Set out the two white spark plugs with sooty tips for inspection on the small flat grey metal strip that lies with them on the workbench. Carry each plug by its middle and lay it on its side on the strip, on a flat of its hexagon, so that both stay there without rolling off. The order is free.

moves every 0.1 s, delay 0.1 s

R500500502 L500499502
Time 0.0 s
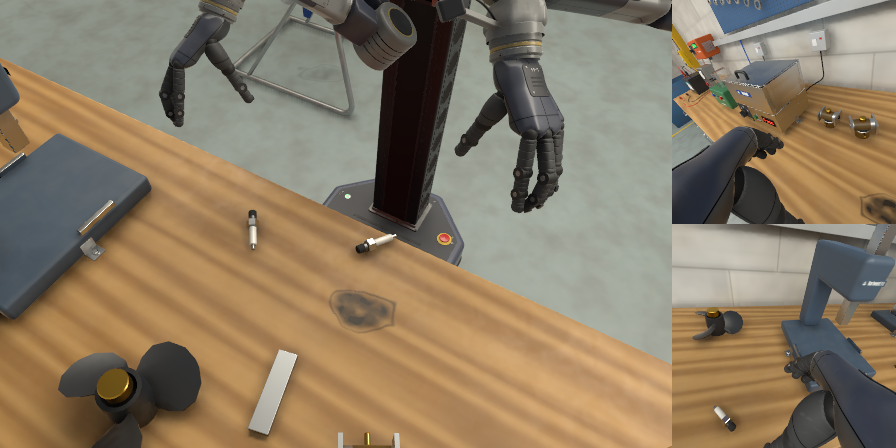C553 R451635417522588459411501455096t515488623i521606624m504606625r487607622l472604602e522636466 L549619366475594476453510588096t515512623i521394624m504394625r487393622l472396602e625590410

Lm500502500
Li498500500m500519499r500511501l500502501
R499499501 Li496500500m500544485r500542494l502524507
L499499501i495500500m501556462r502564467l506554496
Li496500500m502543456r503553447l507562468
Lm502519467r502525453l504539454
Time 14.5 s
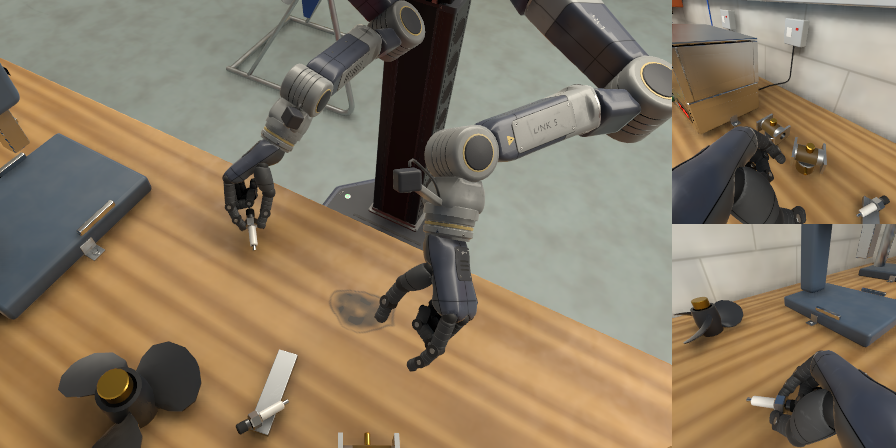C553 R465670385509577437401500486005t515533624i515563625m507543570r490540562l479540556e529647488 L520646323443576468451500587037t515489624i515417625m506457574r490459566l478461559e606617399

R511483451499491500500t501507498i501493498m500500497r500501497l500500498
R512487449499491500500t501508497i501492497m500500497l500501498e489477462
R513491449499491500500t501510497i501490497m500500497r500501498l500501498e486477463
R513495449499492500500t502511497i502489497m500500497r500501498l500501498e480479465
R513499449499492500500t502512496i502488496l500501498e474480466
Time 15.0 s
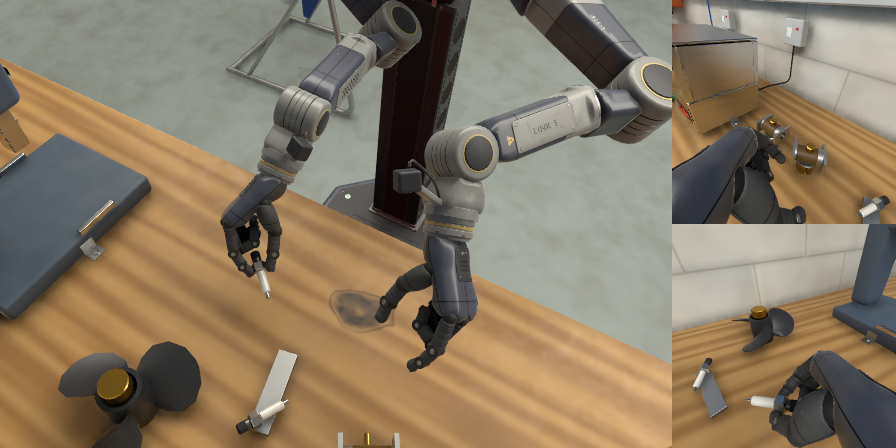C553 R472663354520578440405500468005t515533624i515563625m507544565r490541558l478541552e522633464 L520647323443576468451500587037t515489624i515417625m506457574r490459566l478461559e606616399

R513501449499491500500t502513496m500501498
R512505454499490500500i502487496r499501499
R510509462499490499500m500501499
R506511476499491499500r499501499
R503509489499493500500
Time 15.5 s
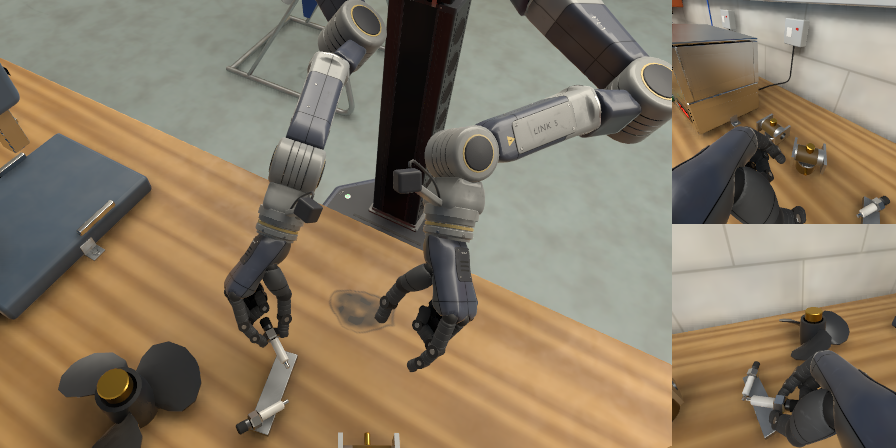C553 R478666332529577444411500453005t516533624i516563625m507545563r490542556l478542551e507625452 L520647323443576468451500587037t515489624i515417625m506457574r490459566l478461559e606616399

R502505498499496500500
Rt502511497i501489497
Rt501507498i500494498
Rt501505499i500495499
Rm500500501r500500501l501500501
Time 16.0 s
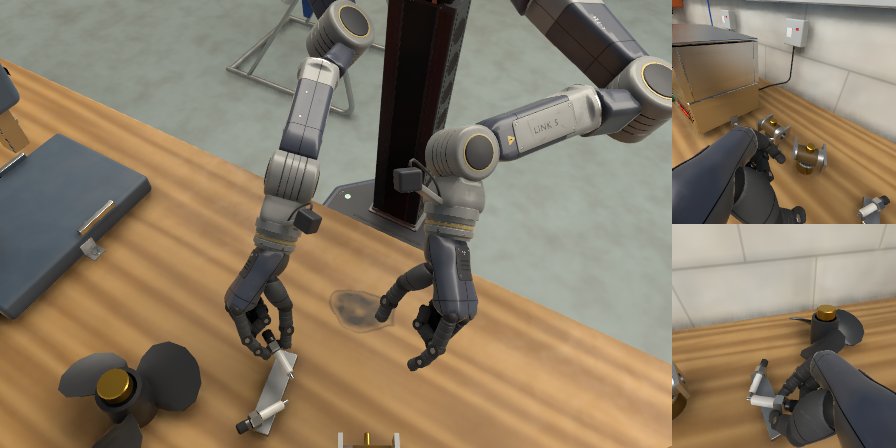C553 R479669330532577445414499449006t516533624i515563625m507545563r490543556l478542551e502624449 L520646323443576468451500587037t515489624i515417625m506457574r490459566l478461559e606616399

hold
R500503502m500500502
R501509503500501499500
R500512503
R500513502500501500500
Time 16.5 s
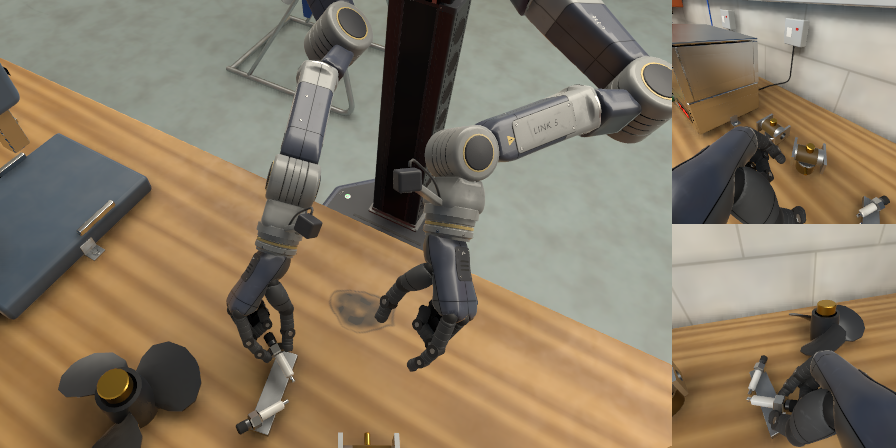C553 R479672330532577445413500450006t516533624i515563625m507545565r490542557l479542552e500625449 L520647323443576468451500587037t515489624i515417625m506457574r490459566l478461559e606616399

R500511503t500503499i500497499
R500508503500501500500t500501500i500500501
R500504503t500498500i500502500
Rt500497500i500503500
Rt500496500i500503499
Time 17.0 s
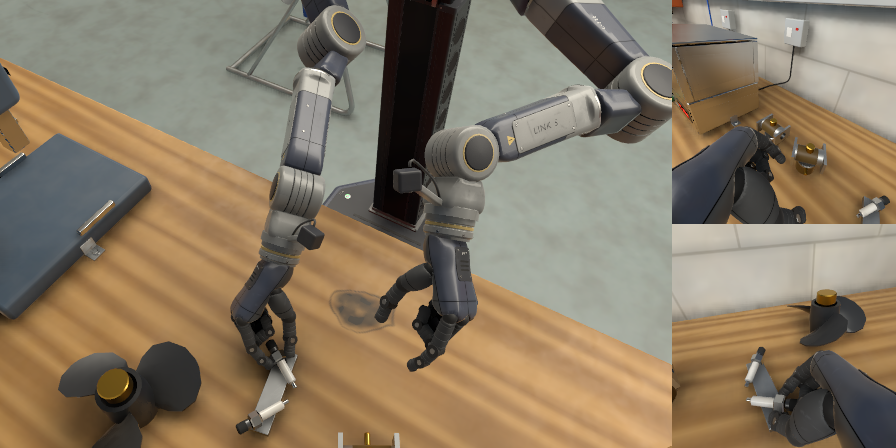C553 R479677330531577445413500451009t516531624i515565626m507545565r490542557l479542552e498627449 L520647323443576468451500587037t515489624i515417625m506457574r490459566l478461559e606616399

R499499502t500493500i500505500m500500502r500500502l500499502
Rt499494500l500498504
Rt499494500i500502500m500498505r501497504l500499503
Rm499499507r500497504l500500503
Rt499498500r500498504l500500503
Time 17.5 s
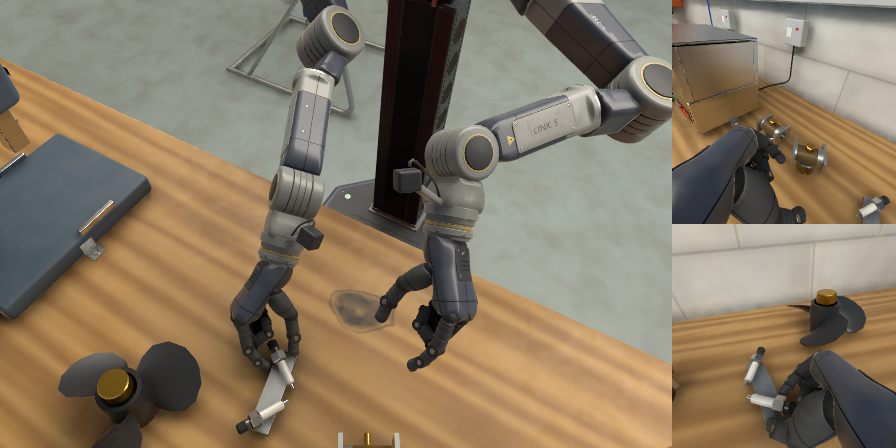C553 R479677330531577445413500451018t516524624i515570625m507543570r490540561l478540556e498627449 L520647323443576468451500587037t515489624i515417625m506457574r490459566l478461559e606616399

Rl500500502
R500498503t500501500m500500502r500500502l500500502
R500498504t500501500r500500502
hold
Rl501499501
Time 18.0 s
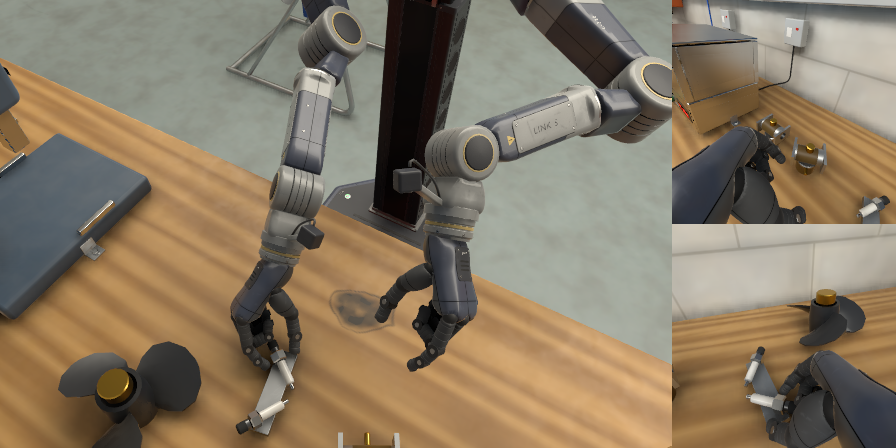C553 R479677330531577445413500451018t515524624i515570625m506543574r490539565l478540558e498627450 L520647323443576468451500587037t515489624i515417625m506457574r490459566l478461559e606616399

Rr500501501
R499497503t500496500i500504500
R497490506
R495482510
R493471515e524495506
R491462519t500496500i500503500
